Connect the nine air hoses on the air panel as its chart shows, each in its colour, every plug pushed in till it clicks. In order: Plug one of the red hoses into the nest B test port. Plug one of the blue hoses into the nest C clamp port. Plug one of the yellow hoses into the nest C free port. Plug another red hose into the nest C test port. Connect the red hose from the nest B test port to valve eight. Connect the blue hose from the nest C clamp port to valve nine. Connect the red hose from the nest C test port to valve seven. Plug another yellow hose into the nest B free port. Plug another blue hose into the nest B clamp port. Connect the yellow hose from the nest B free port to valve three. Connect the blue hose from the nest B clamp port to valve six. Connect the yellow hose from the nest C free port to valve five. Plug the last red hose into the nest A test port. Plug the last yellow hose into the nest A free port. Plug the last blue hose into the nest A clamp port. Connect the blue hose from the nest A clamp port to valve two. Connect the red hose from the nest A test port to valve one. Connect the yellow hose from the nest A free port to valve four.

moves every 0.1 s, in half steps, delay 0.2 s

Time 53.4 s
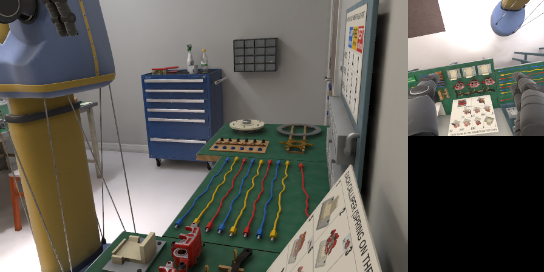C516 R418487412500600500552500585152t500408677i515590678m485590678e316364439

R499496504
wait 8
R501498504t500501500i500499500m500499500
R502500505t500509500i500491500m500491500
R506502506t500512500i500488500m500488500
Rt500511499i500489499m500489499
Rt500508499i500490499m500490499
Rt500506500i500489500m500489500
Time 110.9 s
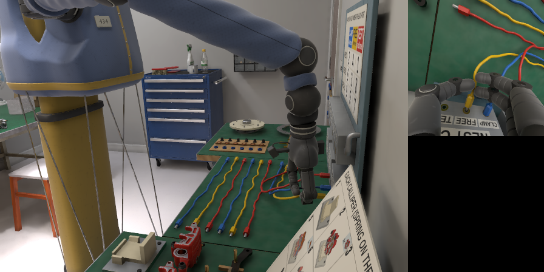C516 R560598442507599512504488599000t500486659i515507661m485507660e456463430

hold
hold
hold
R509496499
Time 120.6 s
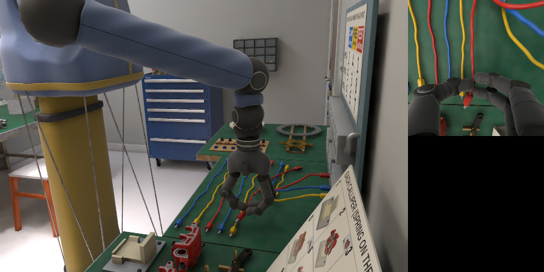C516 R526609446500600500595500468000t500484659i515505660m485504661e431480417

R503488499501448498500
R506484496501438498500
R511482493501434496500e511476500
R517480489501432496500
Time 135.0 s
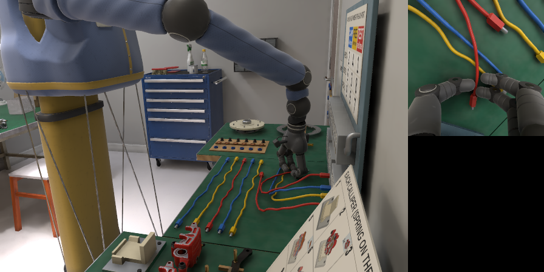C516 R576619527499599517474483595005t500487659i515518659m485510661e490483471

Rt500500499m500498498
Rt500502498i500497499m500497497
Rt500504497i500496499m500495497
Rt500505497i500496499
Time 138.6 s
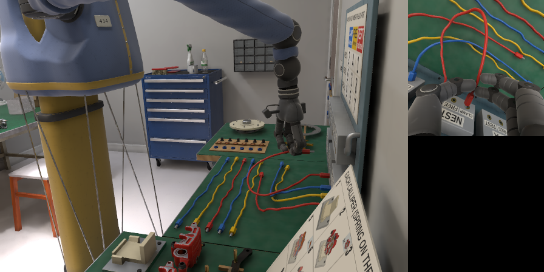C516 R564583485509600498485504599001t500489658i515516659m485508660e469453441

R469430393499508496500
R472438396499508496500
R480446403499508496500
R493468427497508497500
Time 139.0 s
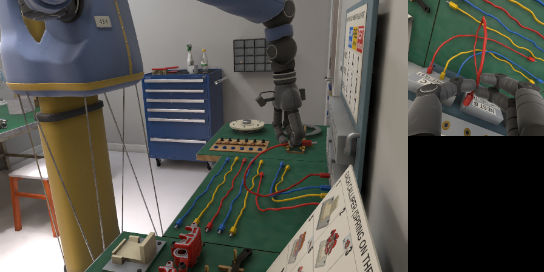C516 R558569462513599497491504600001t500489658i515516659m485508661e452445428

R506488455497506497500
R516500480i500498499
R518502492e517502511
R513500498
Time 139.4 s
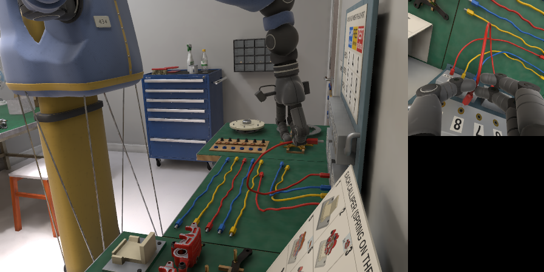C516 R558565450515599496496505600001t500489658i515516659m485508661e448444425

hold
hold
hold
hold
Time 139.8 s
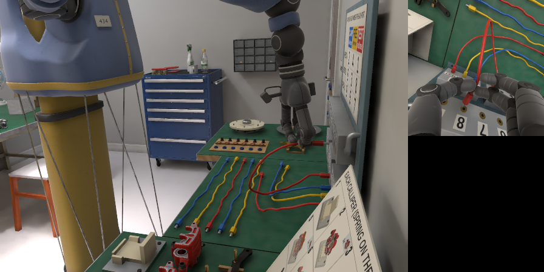C516 R560566449515599495496505600001t500489658i515516659m485508661e449443426

hold
hold
hold
hold
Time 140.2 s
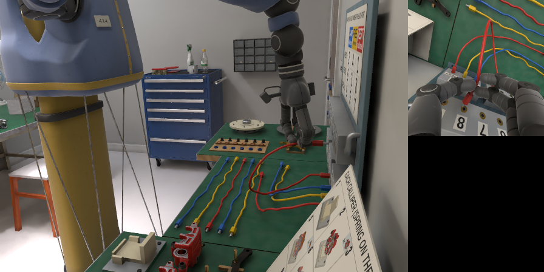C516 R560566449515599495496505600001t500489658i515516659m485508661e449443426

R501496503499494502500
R504496501501490504500
R506498502501488504500
R506498502499488504500
R508496501499492502500
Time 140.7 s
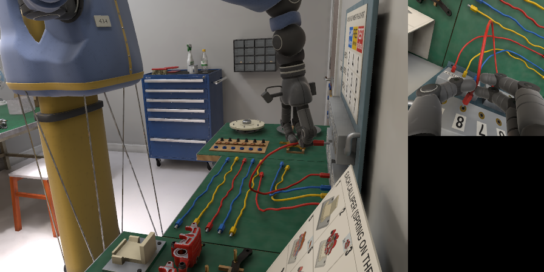C516 R561566449513599496491505599001t500489658i515516659m485508661e451443428

R508496501
R506498500
R506498500
R506496500
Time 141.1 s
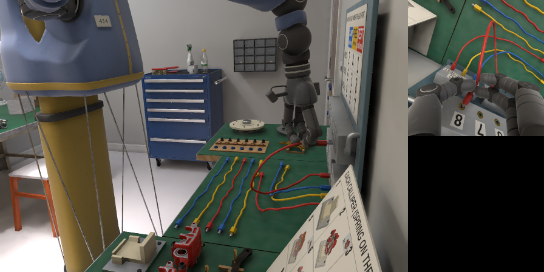C516 R563566449512599497486505599001t500489658i515516659m485508661e453443429

R506496500
hold
hold
hold
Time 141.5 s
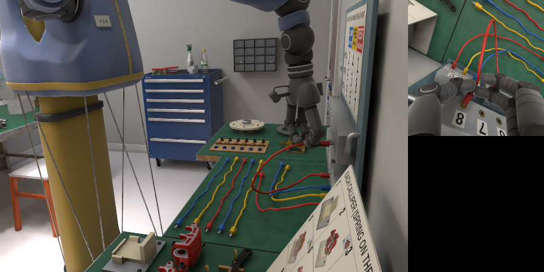C516 R564566448512599497486505599001t500489658i515516659m485508661e454443430

R508496501
R515496499
R520496497
R523496496
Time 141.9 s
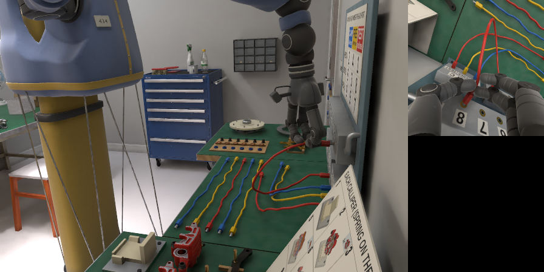C516 R565566448512599497486505599000t500489658i515516659m485508661e455443430

R522496497m500495497
R523496496
R520494497
R516494497
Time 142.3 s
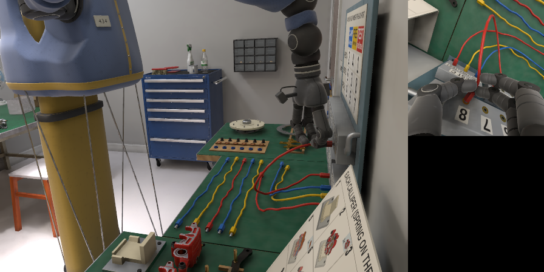C516 R568566447512599497486505599000t500491657i515516659m485510661e457444432

hold
hold
hold
R513494498
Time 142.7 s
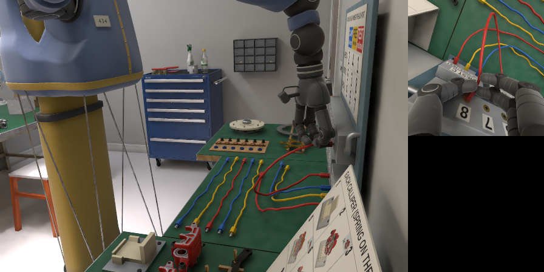C516 R569566447512599497486505599000t500491656i515517659m485510661e458444433

R516494497
R517494495
R517494495t500501500
Rt500500501i500498500
Rt500499501m500492497
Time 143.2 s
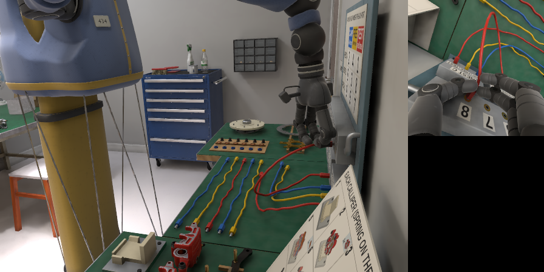C516 R570566446512599497486505599000t500492656i515517659m485512661e458444433

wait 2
R515496499
R518498498
R520498499
R520498499
hold
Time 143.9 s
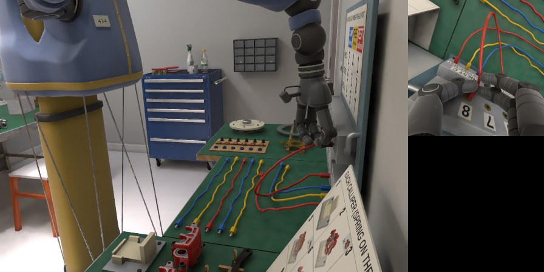C516 R570566446512599497486505599000t500492656i515517660m485513661e459445433

R520498499
Rt500500501i500497499m500490497
hold
hold
R520498499
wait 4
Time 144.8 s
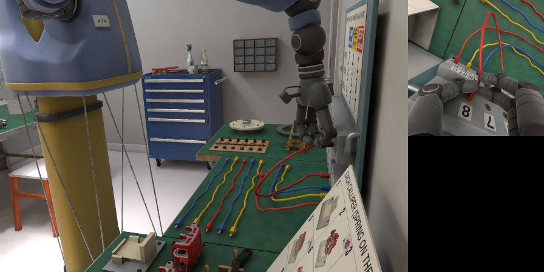C516 R570566446512599497486505599000t500493656i515517660m485513661e459445433

hold
R520498497
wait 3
R520500499t500498501i500498499m500492497
R517498500t500490502i500503499m500501498
R515494499t500481505i500509500m500511499
R515488499t500479504i500510500m500515499
R506480502t500481503i500509501m500514500
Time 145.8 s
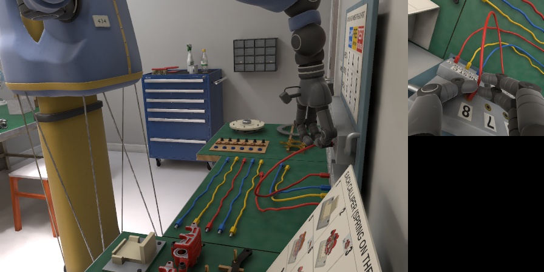C516 R571566446513599497486505599010t500486656i515521659m485516660e459445433

R502468501t500484501i500505500m500507500
R500466500502502507500t500487501i500501500m500502500
R499474502503510510500
R498472506507526511500t500495500e528492523
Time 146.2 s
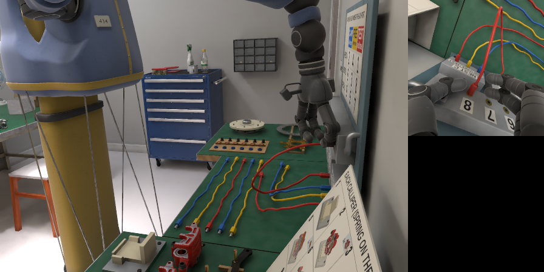C516 R571562446513599496490505599039t500467659i515529660m485528660e458443433

R493464508508538514500t500500499
R488460509506542513500t500506499
R488468509504540512500t500507500e527492525
R492476505503528510500e528482527
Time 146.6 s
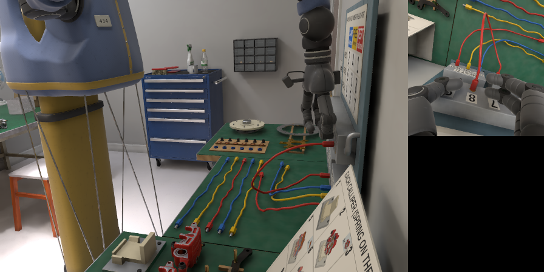C516 R570556447505600499515500599040t500465659i515528660m485528660e461441435

R496484505502516507500e525486524
R497490503501508504500t500501500e516498514
Re512508509
hold
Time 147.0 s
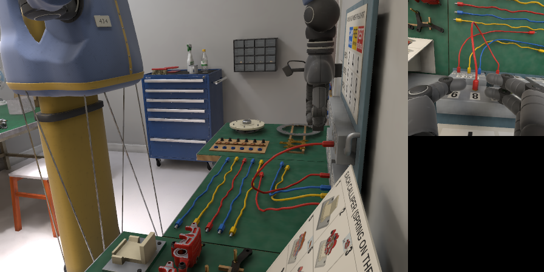C516 R568553447500600500530500595035t500470659i515528660m485528660e464437439

hold
R494506504t500508500i500492500m500492500
R492516505t500502499i500498500m500498500
R490530505t500508496i500493497m500493497
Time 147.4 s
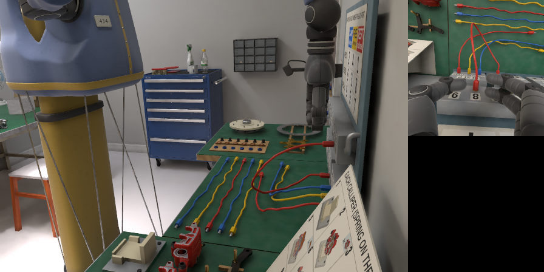C516 R568554447499600500530500596032t500472659i515526660m485526660e464437439

R488538504499500497500t500502500i500495500m500495500
R490538505i500496501m500496501
R494530504t500501502i500497502m500497502
R496522505t500503500m500497500
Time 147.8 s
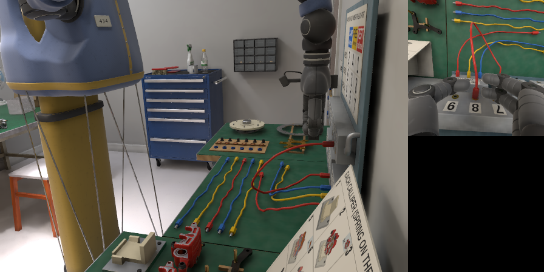C516 R566561447500600500530500596020t500477658i515520660m485520660e463442437

R499512504500500500500t500501499i500499499m500498499e507512505
R499502504t500508495i500492496m500492496e510504508
R499498504t500502500i500499500m500499500
Rt500503500i500497500m500498500
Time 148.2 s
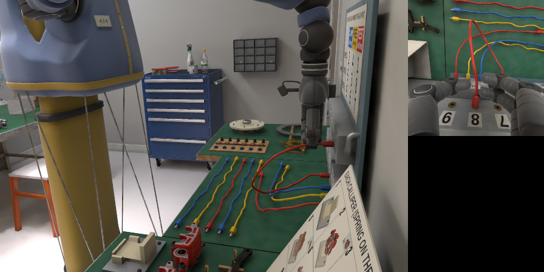C516 R566565448500600500530500596013t500481657i515517659m485516659e463443437

Rt500498503i500503502m500503502
Rt500502502i500497501m500497501
Rt500504501i500496501m500496501
Rt500505500i500495500m500495500
Rt500505500i500495500m500495500
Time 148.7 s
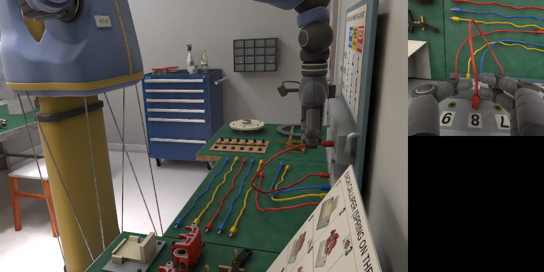C516 R566565448500600500530500596009t500483659i515515660m485514660e463443437

Rt500504500i500495500m500495500
Rt500504500i500495500m500494500
Rt500505500i500495500m500499499
Rt500500499i500494499
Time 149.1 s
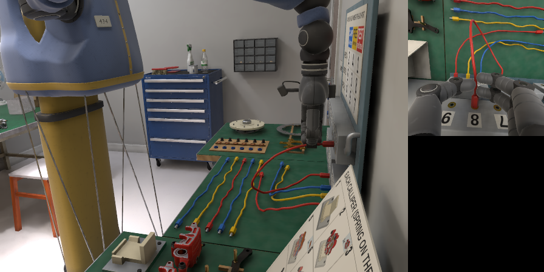C516 R566565448500600500529500596000t500488659i515509660m485511661e463443437

Rt500503498i500497498m500496498
Rt500505496i500496497m500493497
Rt500507496i500496497m500492497
hold
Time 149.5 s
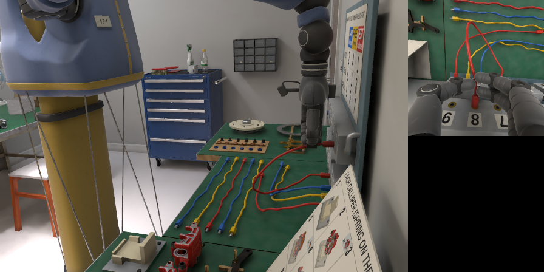C516 R566565448500600500529500596000t500488660i515507661m485511661e463443437

hold
hold
R503496499
R507496498
R511494498
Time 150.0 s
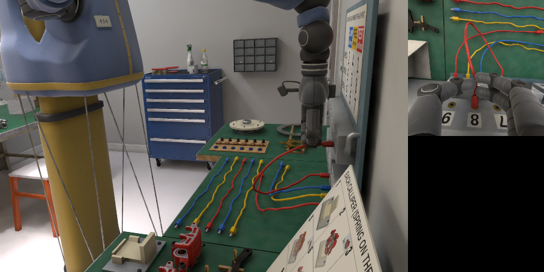C516 R566565448500600500529500596000t500489659i515507661m485510661e463443437

R513494498
R516494497
R518494496
R520494497
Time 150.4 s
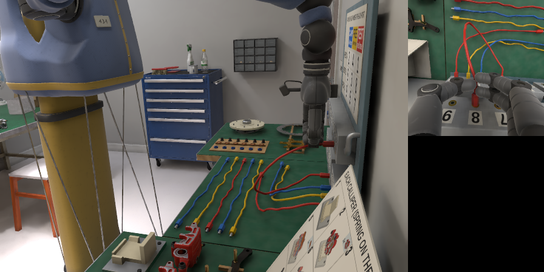C516 R567565447500600500529500596000t500489659i515507661m485510661e465444438

R521494495
R521494495
R522492493
hold
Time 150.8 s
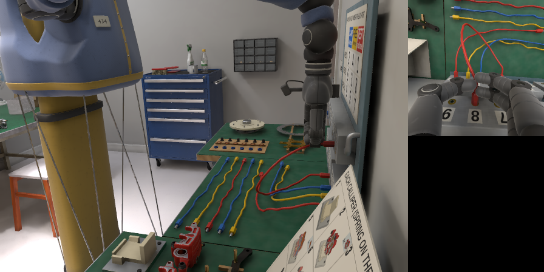C516 R568565447500600500529500596000t500490659i515506661m485511661e466444439

hold
hold
hold
hold
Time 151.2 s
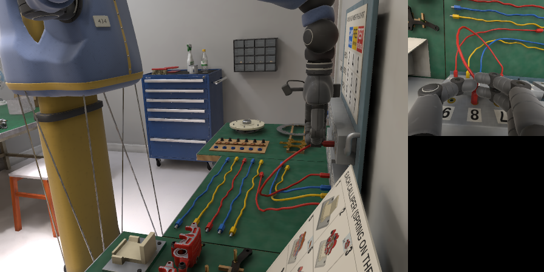C516 R568565447500600500529500596000t500490659i515506661m485512662e466444440

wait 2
R510494495
R505494498
R501494498
R498494499
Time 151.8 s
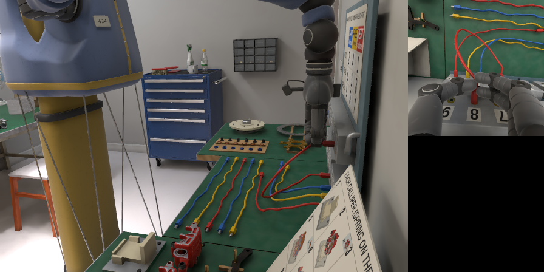C516 R568565447500600500529500596000t500490659i515506661m485512661e465444439

R493494502
R492492504
R492492505
R492494505
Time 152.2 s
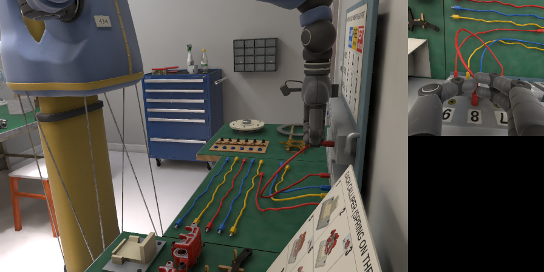C516 R567565447500600500529500596000t500490659i515506661m485511661e464444437

hold
hold
R497494501
R499492502t500501498i500500498m500496497
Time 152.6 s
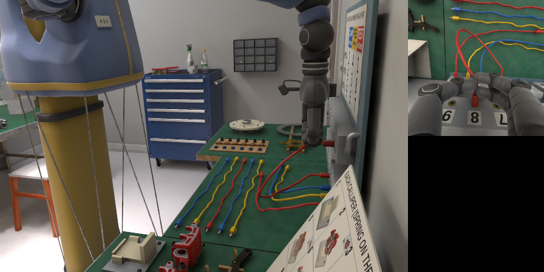C516 R566565448500600500529500596000t500490659i515506661m485511662e463443437

R497486503t500492499i500510499m500506498
R495480502t500483501i500519500m500515499
R494474504t500482502i500520500m500516499
R491470507i500513500
